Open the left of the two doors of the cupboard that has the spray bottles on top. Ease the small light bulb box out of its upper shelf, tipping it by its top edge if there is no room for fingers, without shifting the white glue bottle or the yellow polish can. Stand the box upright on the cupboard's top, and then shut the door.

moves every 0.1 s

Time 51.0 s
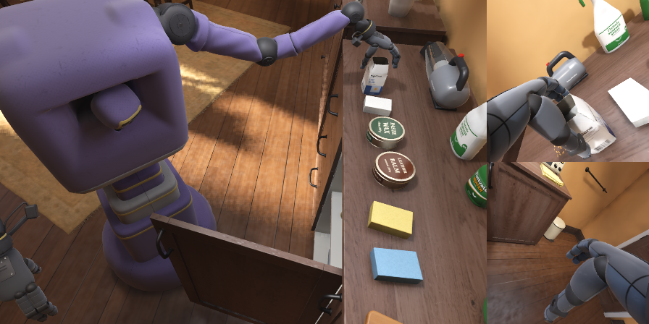C549 R397658302499600500556501417083t517489604i526592607m507592607e318646335 L614647487517598498402517511083t517510604i526408607m507408607e517636487

L491471502t500501500
L480477503
L469484504
L460489505
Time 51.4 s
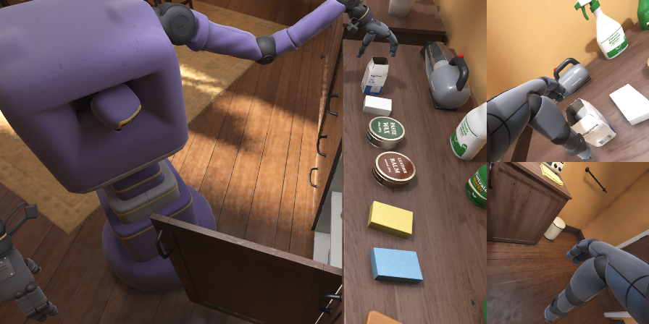C549 R397658302499600500556501417083t517489604i526592607m507592607e318646335 L609638487518598498402518511083t517511604i526408607m507408607e515638489

L455492506
L454494505499501501500
L457495496
L463498485500502501500
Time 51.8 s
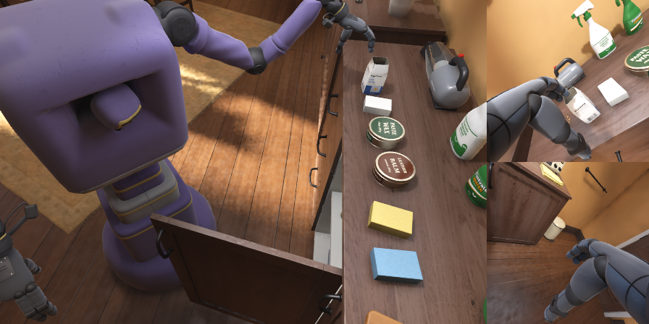C549 R397658302499600500556501417083t517489604i526592607m507592607e318646335 L588635488518598498402518512083t517511604i526408607m507408607e507648490

L468501471501504501500
L473504459502506501500
L476505453502506501500
L477506451501506501500
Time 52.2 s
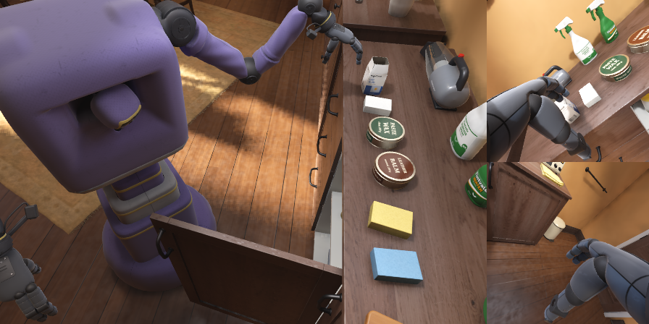C549 R397658302499600500556501417083t517489604i526592607m507592607e318646335 L578636475517599499403517518083t517511604i526408607m507408607e503655486

L476506450501506501500
L476506451501506501500
L476505452501506501500
L475505452501506501500
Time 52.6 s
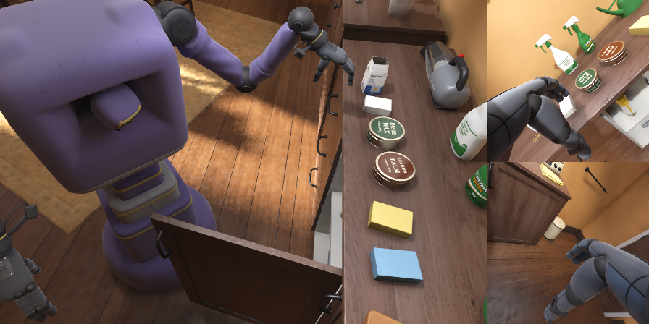C549 R397658302499600500556501417083t517489604i526592607m507592607e318646335 L568640454515599500405515527083t517511604i526408607m507408607e500659480

L474506452501506501500
L473506452501506501500
L473506453501506501500
L473506454501506501500
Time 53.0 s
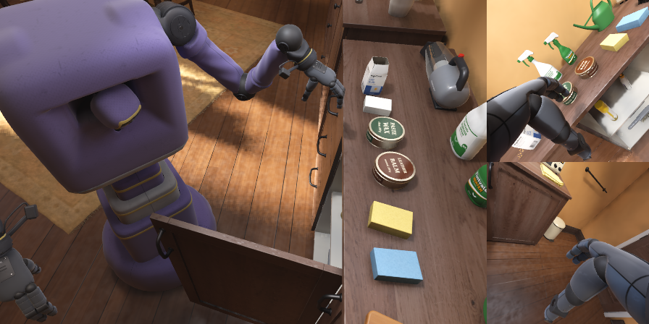C549 R397658302499600500556501417083t517489604i526592607m507592607e318646335 L555643430514599501408513536083t517511604i526408607m507408607e499662472

L472506454501507501500
L471506454501507500500
L470506455501506500500
L470506455502506501500
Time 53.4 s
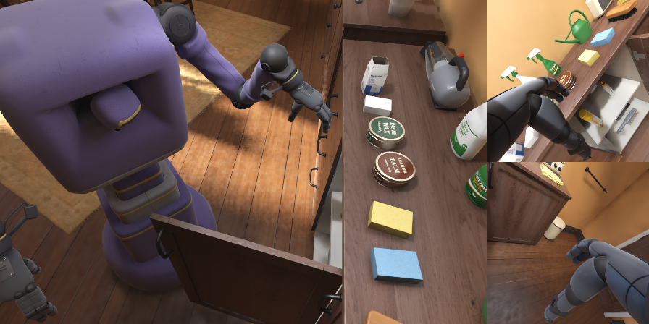C549 R397658302499600500556501417083t517489604i526592607m507592607e318646335 L543646410514599502411511545083t517511604i526408607m507408607e498663462

L469506455502506501500
L469507456501506501500
L468506457501506501500
L468506457501507501500
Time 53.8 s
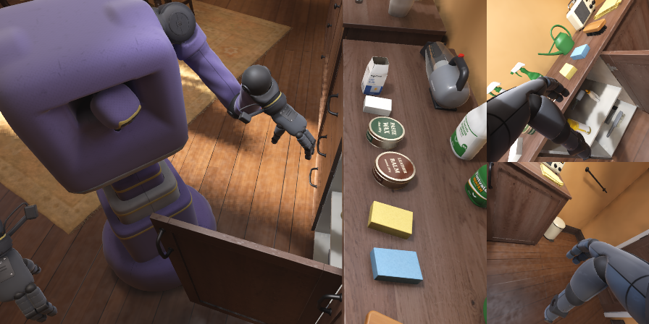C549 R397658302499600500556501417083t517489604i526592607m507592607e318646335 L530650390512599504416508553083t517511604i526408607m507408607e495664450

L467506457501507500500
L466507458501506500500
L466506459501506501500
L465506459501506501500e488495472
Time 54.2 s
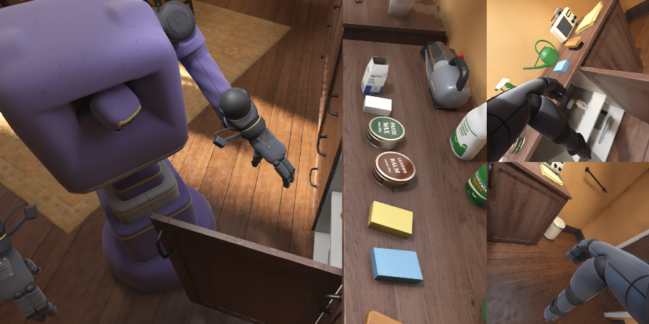C549 R397658302499600500556501417083t517489604i526592607m507592607e318646335 L516653371512599505421506561083t517511604i526408607m507408607e490663437

L465506459501506501500e498489476
L465507460502506501500e506484478
L464507461502506501500e508481478
L463507462501506501500e506479476
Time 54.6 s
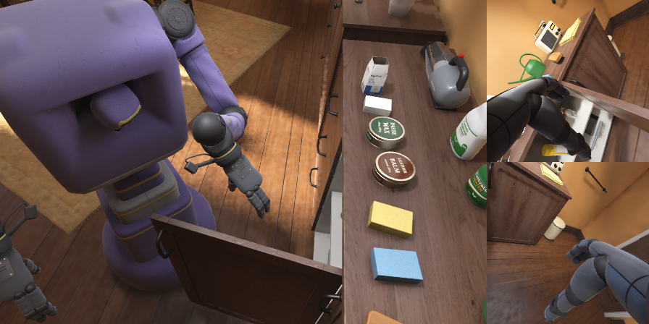C549 R397658302499600500556501417083t517489604i526592607m507592607e317646335 L502656355511599507426504567083t517511604i526408607m507408607e491657426

L463506463501507501500e504478474
L463506463501507501500e501476472
L464507463501506501500e496476471
L465508465501505501500e485482472
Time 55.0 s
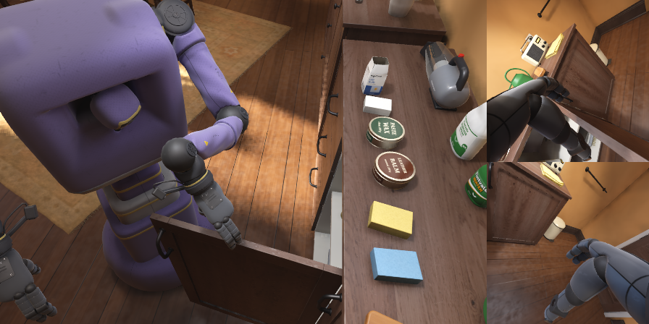C549 R397658301499600500556501417083t517489604i526592607m507592607e317646335 L484660336511599509433501574083t517511604i526408607m507408607e491647414

L470513471500505501500e479492479
L477520478500504501500e480499487
L486529488500503501500e486507496
L494537497e491513505
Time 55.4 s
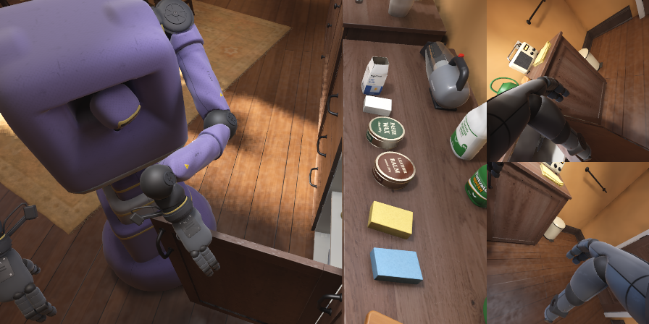C549 R397658301499600500556501417083t517489604i526592607m507592607e317646335 L474669326511599509438499578083t517511604i526408607m507408607e483646408

L499542503e495515510
L501543505
L501538505
L501529504
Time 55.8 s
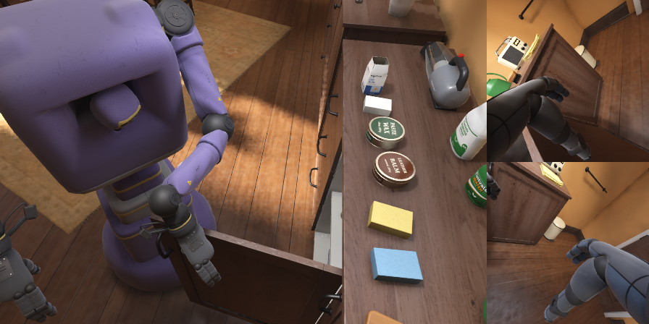C549 R397658302499600500556501417083t517489604i526592607m507592607e317646335 L474687327510599509438499578083t517511604i526408607m507408607e481652413

L501517503
L500506502
hold
L500498501
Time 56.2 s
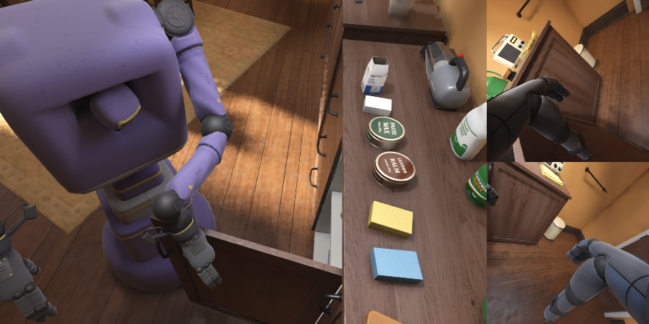C549 R397658301499600500556501417083t517489604i526592607m507592607e317646335 L474692327510599509438499578083t517511604i526408607m507408607e480654414

hold
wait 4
L503498513500501499500
L506498526501502498500
L510499538501502497500
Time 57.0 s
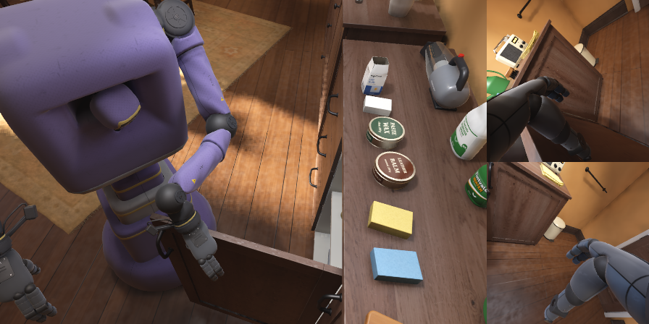C549 R397658301499600500556501417083t517489604i526592607m507592607e317646335 L476692334513599509439500580083t518510604i526408607m507408607e483656418

L512499544502502497500
L515501549503503496500e526508536
L516500548503504495500t497503499e527504537
L518500547503505495500e525501538
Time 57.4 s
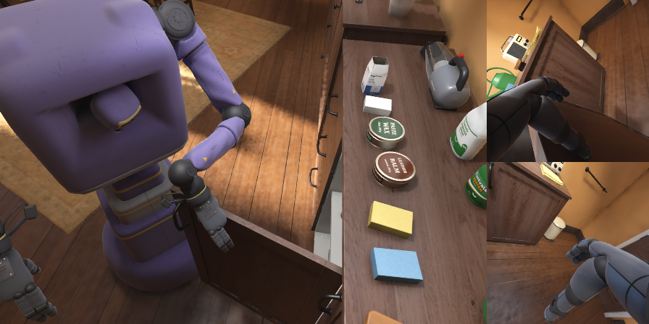C549 R397658302499600501556501417083t517489604i526592607m507592607e317647335 L481692351519598511443502582083t517510604i526408607m507408607e493660434

L519499546503505495500t499501500e523498539
L521500545503505495500e523495540
L523500544503505494500e522491540
L527500542503504494500
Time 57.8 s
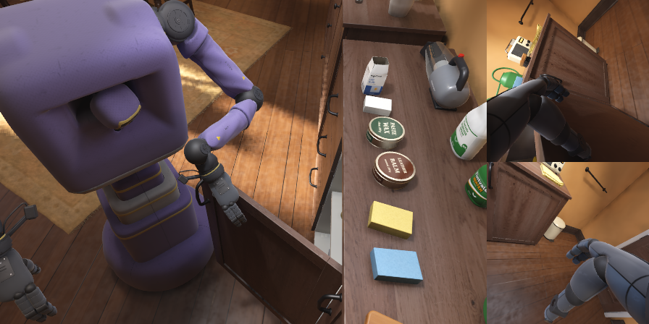C549 R397658302499600500556501417083t517489604i526592607m507592607e317646335 L492692373529595514450503587083t517511604i526408607m507408607e503658452

L530499540503504495500
L533499539503505495500
L535499538503505494500
L537500537503505494500
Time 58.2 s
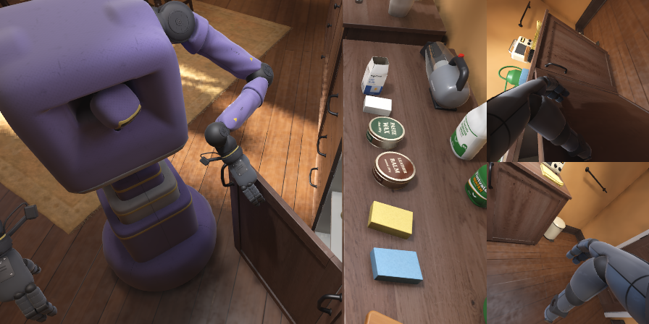C549 R397658302499600500556501417083t517489604i526592607m507592607e317646335 L507692389538591515457503590083t517511604i526408607m507408607e512649470

L538500534503505494500e516468536
L540499531503505494500e514466532
L542499529503505494500e511467529
L544500528504505493500m500501500
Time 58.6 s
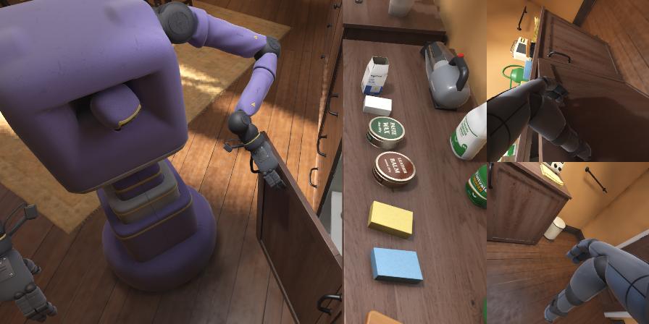C549 R397658302499600500556501417083t517489604i526592607m507592607e317646335 L522692401546587516464503593083t517511604i526407607m507407607e518635485

L543500524503505493500i500501500
L539499519502504494500
L535499515502504495500
L532499511502504496500
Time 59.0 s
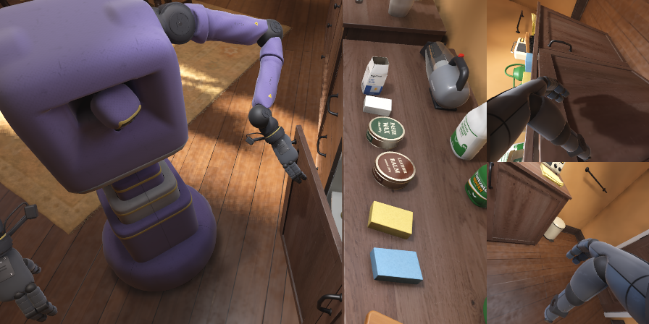C549 R397658302499600500556501417083t517489604i526592607m507592607e318646335 L542692410556582516471501596083t516511604i526408607m507408607e519625493

L531499509502503496500
L531499509502503496500
L529499509502503496500
L524498507501503496500
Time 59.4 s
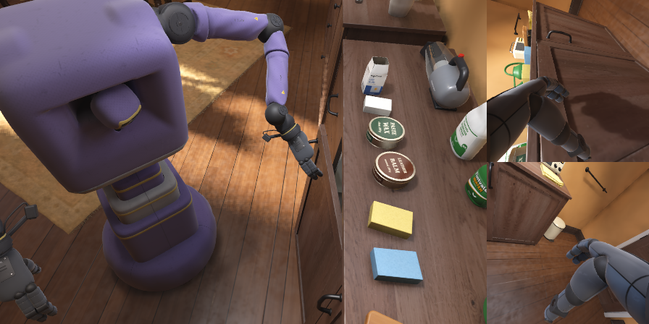C549 R397658302499600500556501417083t517489604i526592607m507592607e318646335 L554692413560578516475500597083t516511604i526408607m507408607e520621495

L515498505501502497500
L500497505
L485495505
L474493506
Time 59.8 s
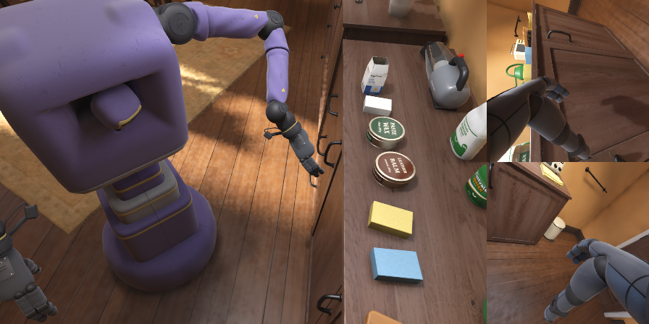C549 R397658302499600500556501417083t517489604i526592607m507592607e318646335 L554691415563577515477500597083t516511604i526408607m507408607e520619496

L469492507
L467491507
L468491507
L473493506
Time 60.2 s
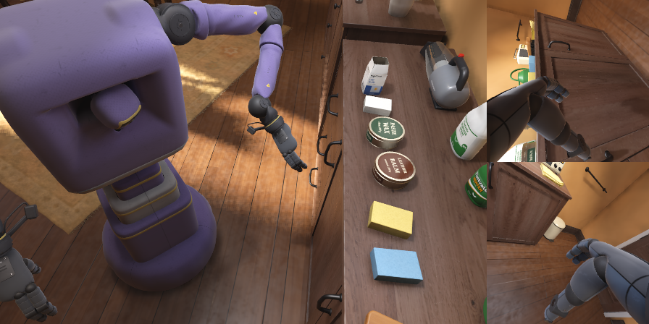C549 R397658302499600500556501417083t517489604i526592607m507592607e318646335 L540688418563576515477500597083t516511604i526408607m507408607e519616499

L480495504
L490497503
hold
hold
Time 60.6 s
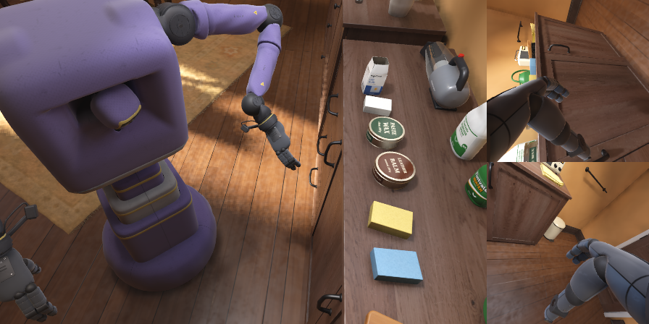C549 R397658302499600500556501417083t517489604i526592607m507592607e318646335 L536687419563576515477500597083t516511604i526408607m507408607e519616499

L499498500
L499498500
hold
hold
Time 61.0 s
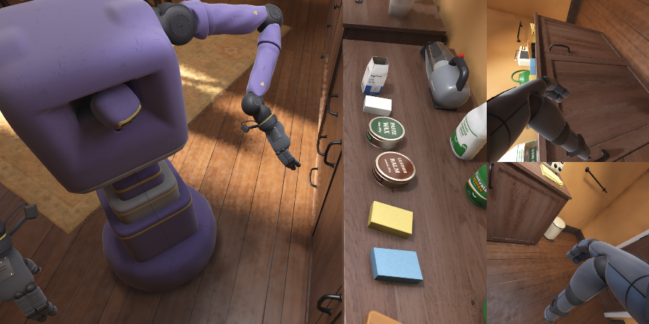C549 R397658302499600500556501417083t517489604i526592607m507592607e318646335 L536687419563576515477500597083t516511604i526408607m507408607e519616499

hold
hold
hold
hold
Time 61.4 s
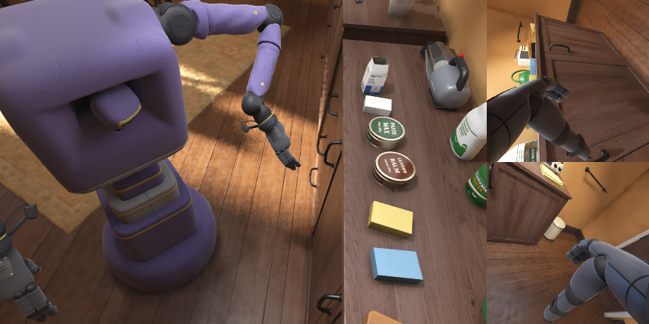C549 R397658302499600500556501417083t517489604i526592607m507592607e318646335 L536687419563576515477500597083t516511604i526408607m507408607e519616499

done
